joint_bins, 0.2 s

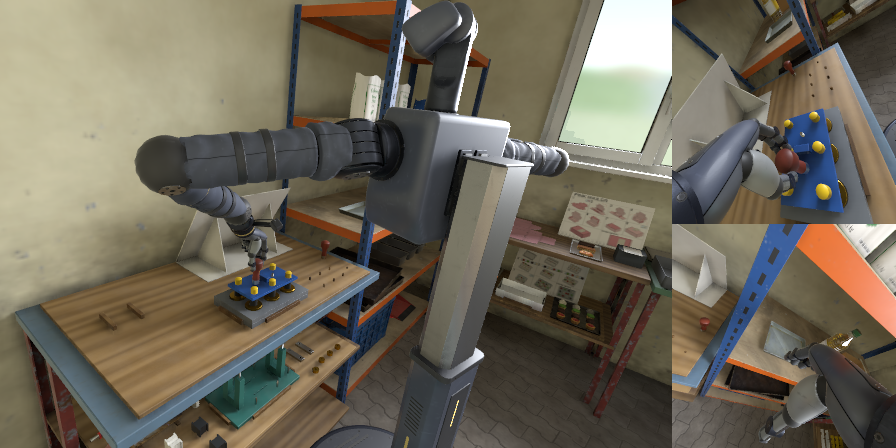R joints 99 107 -92 129 -100 62 -158, 391 -430 381, 0 0 -100, 100 5 0, 96, tips 15 -12 123, 21 106 124, 4 106 125, -13 107 122, -28 104 102. L joints 63 78 -101 121 62 -24 2, 392 259 155, 1 0 -100, -65 76 -1, 28, tips 16 -26 124, 24 -69 125, 6 -69 125, -10 -40 58, -21 -41 52. Torso joints 867. Base. Camera -451 680 632, 72 -61 -33, -61 -79 12

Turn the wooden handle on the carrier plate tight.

128 128 128 128 128 128 128 255 128 128 128 128 128 128 128 128 128 128 128 128 128 128 128 141 123 120 113 214 121 19 36 128 128 128 128 128 128 128 128 128 128 128 128 128 128 128 128 128 128 128
